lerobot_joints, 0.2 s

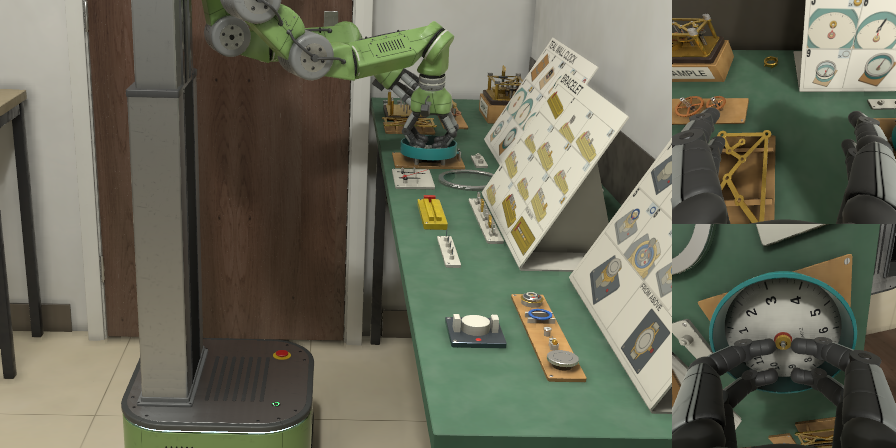R joints -25 5 28 66 45 -113 -104, 493 30 32, 4 17 -98, -97 24 1, 14, tips 18 -15 130, 18 15 130, -18 15 131, -18 -15 131. L joints 20 -41 39 94 41 -50 69, 500 268 95, 82 -3 -57, -4 -100 0, 126, tips 18 79 144, 18 -79 144, -18 -79 144, -18 79 144. Torso joints 793. Base. Camera 268 -2130 587, 0 94 -33, 100 0 2
{"right_j1.pos": -24.6, "right_j2.pos": 5.0, "right_j3.pos": 27.6, "right_j4.pos": 66.2, "right_j5.pos": 45.4, "right_j6.pos": -113.3, "right_j7.pos": -103.7, "right_grip.pos": 11, "right_thumb_x.pos": 18.4, "right_thumb_y.pos": -15.2, "right_thumb_z.pos": 130.2, "right_index_x.pos": 18.4, "right_index_y.pos": 14.9, "right_index_z.pos": 130.4, "right_middle_x.pos": -18.4, "right_middle_y.pos": 14.6, "right_middle_z.pos": 130.8, "right_ring_x.pos": -18.4, "right_ring_y.pos": -14.8, "right_ring_z.pos": 130.8, "left_j1.pos": 20.2, "left_j2.pos": -40.9, "left_j3.pos": 39.1, "left_j4.pos": 94.2, "left_j5.pos": 40.7, "left_j6.pos": -49.9, "left_j7.pos": 69.0, "left_grip.pos": 100, "left_thumb_x.pos": 18.4, "left_thumb_y.pos": 79.2, "left_thumb_z.pos": 144.1, "left_index_x.pos": 18.4, "left_index_y.pos": -79.0, "left_index_z.pos": 143.9, "left_middle_x.pos": -18.4, "left_middle_y.pos": -79.1, "left_middle_z.pos": 143.7, "left_ring_x.pos": -18.4, "left_ring_y.pos": 79.2, "left_ring_z.pos": 143.8, "t1.pos": 792.8, "forward.pos": 0.0, "left.pos": 0.0, "turn_left.pos": 0.0}

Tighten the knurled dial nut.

{"right_j1.pos": -24.5, "right_j2.pos": 5.2, "right_j3.pos": 27.4, "right_j4.pos": 66.0, "right_j5.pos": 45.6, "right_j6.pos": -113.5, "right_j7.pos": -105.1, "right_grip.pos": 7, "right_thumb_x.pos": 18.4, "right_thumb_y.pos": -10.2, "right_thumb_z.pos": 130.2, "right_index_x.pos": 18.4, "right_index_y.pos": 9.9, "right_index_z.pos": 130.4, "right_middle_x.pos": -18.4, "right_middle_y.pos": 9.6, "right_middle_z.pos": 130.9, "right_ring_x.pos": -18.4, "right_ring_y.pos": -9.8, "right_ring_z.pos": 130.8, "left_j1.pos": 20.2, "left_j2.pos": -40.9, "left_j3.pos": 39.1, "left_j4.pos": 94.2, "left_j5.pos": 40.7, "left_j6.pos": -49.9, "left_j7.pos": 68.9, "left_grip.pos": 100, "left_thumb_x.pos": 18.4, "left_thumb_y.pos": 78.5, "left_thumb_z.pos": 144.0, "left_index_x.pos": 18.4, "left_index_y.pos": -79.3, "left_index_z.pos": 143.8, "left_middle_x.pos": -18.4, "left_middle_y.pos": -78.6, "left_middle_z.pos": 143.6, "left_ring_x.pos": -18.4, "left_ring_y.pos": 79.0, "left_ring_z.pos": 143.4, "t1.pos": 792.8, "forward.pos": 0.1, "left.pos": 0.1, "turn_left.pos": 0.0}
